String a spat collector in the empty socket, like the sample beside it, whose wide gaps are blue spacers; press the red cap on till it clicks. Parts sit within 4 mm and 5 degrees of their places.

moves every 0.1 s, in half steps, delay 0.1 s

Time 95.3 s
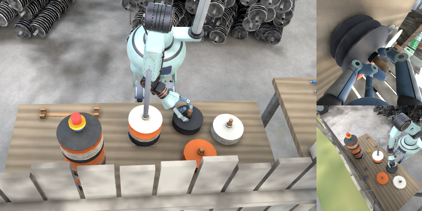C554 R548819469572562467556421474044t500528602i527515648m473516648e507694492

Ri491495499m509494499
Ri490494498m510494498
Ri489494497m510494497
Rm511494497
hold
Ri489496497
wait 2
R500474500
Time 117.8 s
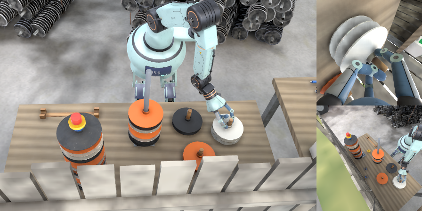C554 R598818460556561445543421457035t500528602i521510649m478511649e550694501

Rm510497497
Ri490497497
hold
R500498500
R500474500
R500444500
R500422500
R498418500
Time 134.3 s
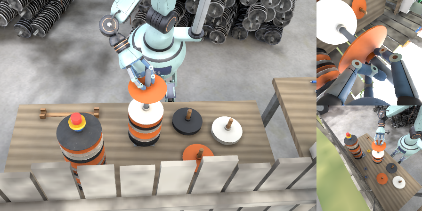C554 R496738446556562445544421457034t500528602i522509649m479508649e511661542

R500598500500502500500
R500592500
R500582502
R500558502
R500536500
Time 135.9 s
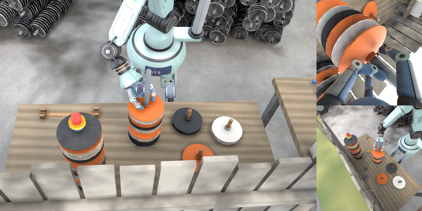C554 R496766446556562444544421457051t500528602i532517648m468516648e501667529

hold
hold
Rm500501500
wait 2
R481488518
R464478541500502500500
R464476557500506500500
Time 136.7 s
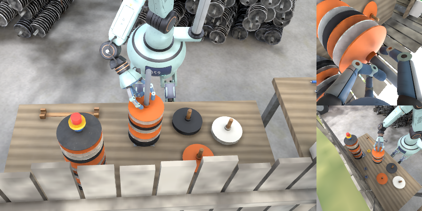C554 R495765448556562444544421457052t500528603i532518647m468519647e501666529

R481482563500508500500
R515490561500508500500
R548494550500506500500
R576498528500506500500
R595500506502506500500
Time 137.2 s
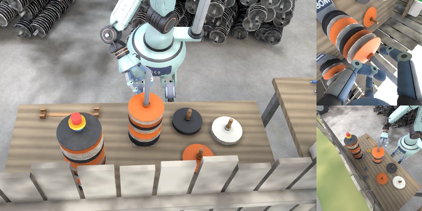C554 R494761463552561440541421454053t500528602i532518647m468519647e508661541

R601498482502508500500
R597496463500512500500
R589498445500516500500
R582500431500520498500
R568504419500524500500
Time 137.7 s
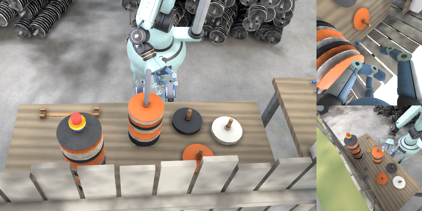C554 R520761457545562436536421450053t500528602i532518647m468519647e516659552

R556508417500528500500
R540512423498530500500
R526516434498528500500
R515518444500524500500
R509518451500522500500
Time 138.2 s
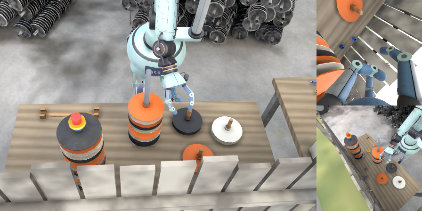C554 R533763436528561426522421443053t500528602i532518647m468519647e516661542

R506518458498522500500
R503518462498520501500
R498520463500520502500
R496524464500522500500
R495528462500524500500
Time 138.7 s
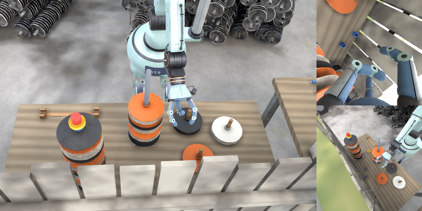C554 R535768425513562422511421439053t500528602i532518647m468519647e518665530

R491532461500528500500
R487540458500532500500
R483548457500534502500
R479554458500536502500
R477558460500538500500
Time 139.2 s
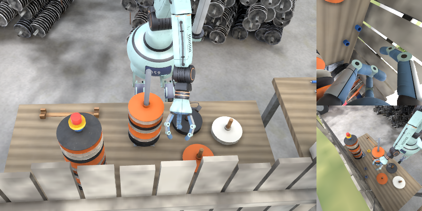C554 R532778413493562422495421439053t500528602i532518647m468519647e523673516

R474562463500538500500
R471564467500538500500
R470568468500538500500
R468572470500538502500
R465574473500538502500
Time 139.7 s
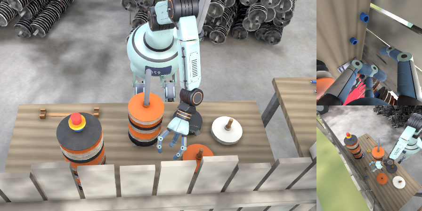C554 R524796403466562429473421444053t500528602i532518647m468519647e530688499

R463578475500536500500
R458584476500536500500
R458584478500534500500
R469566483498524500500
R478542487498514501500
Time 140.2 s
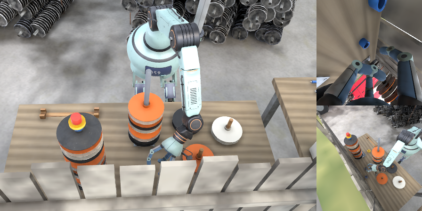C554 R512818396444562445456422456053t500528603i532518647m468519647e533711483

R487522493500506502500
R495510497500502500500
hold
R500502500
R500502500500500500500
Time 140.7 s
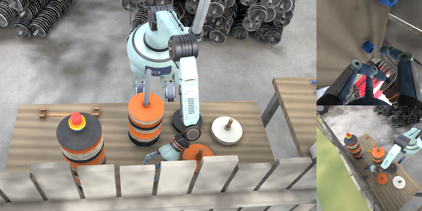C554 R509824394440561449453421460053t500528602i532518647m468519647e533718480

R500500500
R500502498
R494516492
R487530485
R486534480500502500500
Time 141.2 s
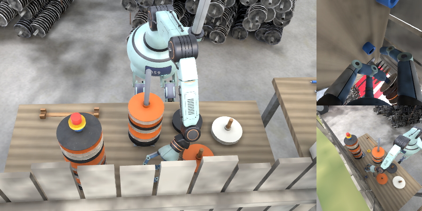C554 R508826394440562449453421460053t500528602i532518647m468519647e533720480

R490532483
R494520490
R497506497
hold
hold
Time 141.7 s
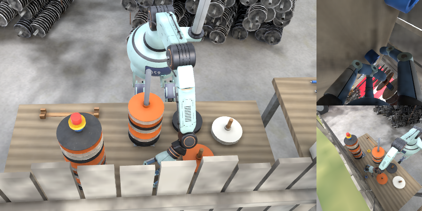C554 R506832390439561450453421460053t500528602i532518647m468519647e532727477

Ri491495500m509495500
Ri494497502m506496502
Ri494497502m506496502
Ri492496501m508496501
Ri491495499m509495499
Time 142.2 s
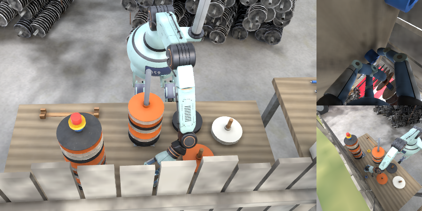C554 R506832390439561449453421460042t500528602i526515649m474515649e532727477

Ri490494498m510494498
Ri489494497m511494497
Ri489495497m512494497
Rm511496497
hold
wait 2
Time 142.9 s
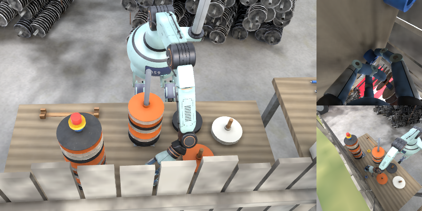C554 R506831390439561449453421461035t500528602i521510649m479510649e532727477

R500474500500498498500
R502442500500496498500
R513422507500486500500
R523422516500476500500
R534436520500468500500
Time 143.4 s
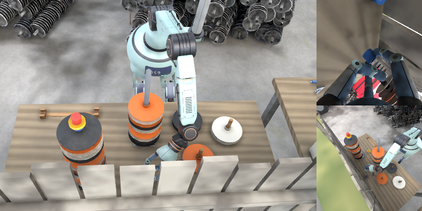C554 R508819391444562445456421457034t500528602i521509649m479509649e531717480

R540454524500466500500
R544462525500464500500
R544464525500464500500
R542462524500464500500
R542458524500464500500
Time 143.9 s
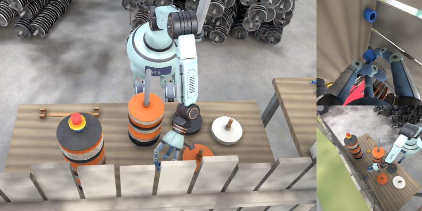C554 R520807398465561429473421445034t500528602i521509649m479509649e530699490

R540454524500462498500
R538448523500462498500
R535440525500464500500
R533434524500464500500
R530428521500464498500
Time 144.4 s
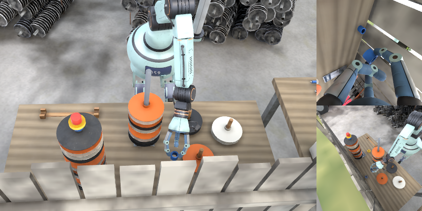C554 R531792405491561422493421439034t500528602i521509649m479509649e526684502

R528424521500464498500
R522428521500468500500
R516434518500472500500
R513444515500478498500
R509452512500482498500
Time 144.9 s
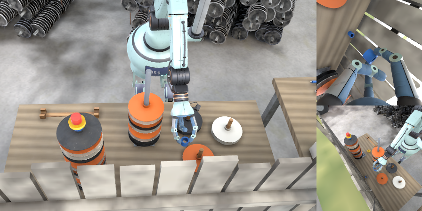C554 R538773411514562423511421439034t500528602i521509649m479509649e521672517

R508456510500484500500
R506460510500484500500
R506464512500486500500
R504464511500486500500
R504462511502486499500
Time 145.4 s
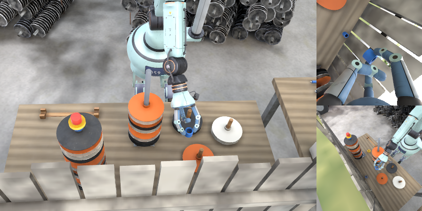C554 R539762414524561425519421442034t500528602i521509649m479509649e518667526

R501456513502486499500
R498450516500484500500
R496440518500482500500
R489424522500480500500
R483410527502476500500
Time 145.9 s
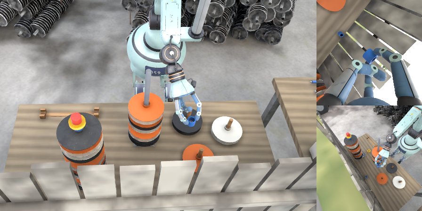C554 R539747418535561429528421445034t500528602i521509649m479509649e516663535

R476406531502476500500
R468408534502478500500
R459410536500480500500
R451414536500482500500
R442420538500484498500
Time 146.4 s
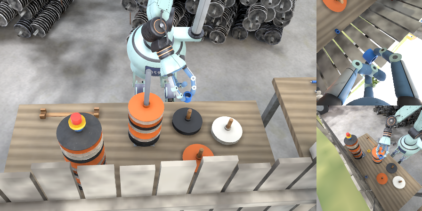C554 R530721427548562438538422451034t500528602i521509649m479509649e515660547

R433430540500486498500
R422446543498490500500
R413460546498494500500
R411476545500496500500
R412492543500496500500
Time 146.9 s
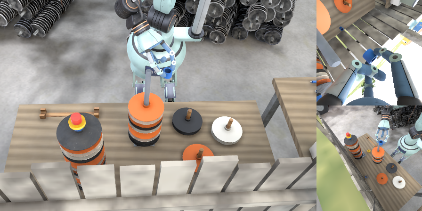C554 R510706440554562443542422455034t500528602i521509649m479509649e517659552

R431502533498496500500
R454506522498494500500
R475506511
R487504503
R496502501
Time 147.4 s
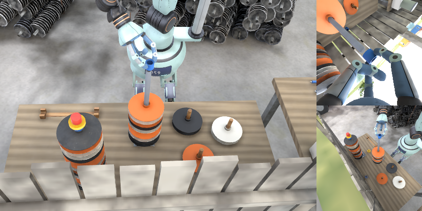C554 R496707447556562445544422456034t500528602i521509649m479509649e516659549

hold
hold
R498512500
R498526500
R498532500
R500534500
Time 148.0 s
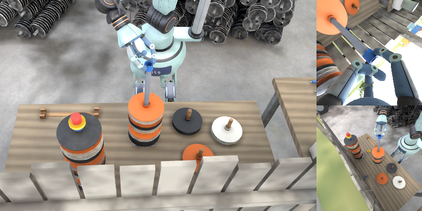C554 R496710447556562445544422456034t500528602i521509649m479509649e515659549

R500552498
R501572496
R501590496
R500604498
R500608500
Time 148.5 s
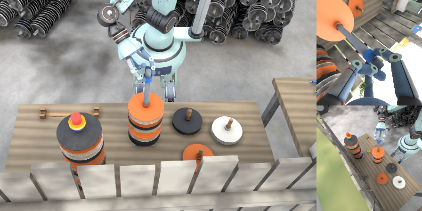C554 R496726446556562445544421457034t500528602i521508649m479509649e512660545

R500606500
R500600500
R500590500
R500566500
R500540500
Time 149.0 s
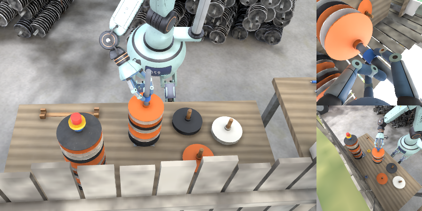C554 R496755446556562445544421457034t500528602i521508649m479509649e505664534

R500518502
hold
R500500500
hold
Ri509505500m491505500
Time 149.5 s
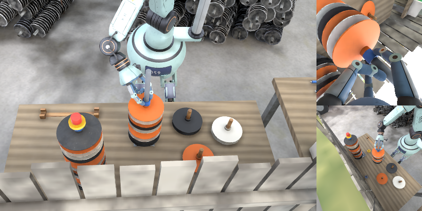C554 R496760446556562445544422456034t500528602i521508649m479509649e503665532

R500500500i507504499m493504499
Ri507504499m493504499
Ri507506499m493505499
Ri506506499m494506499
Ri504505499m496505499
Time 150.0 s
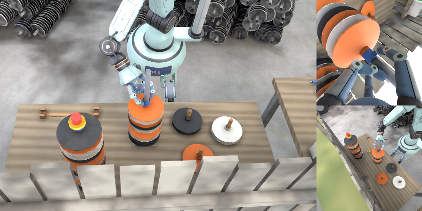C554 R496760446556562445544422456046t500528602i529513648m471514648e503665532

Rm499503499
hold
Ri500501500
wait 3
R481490518
R466478539
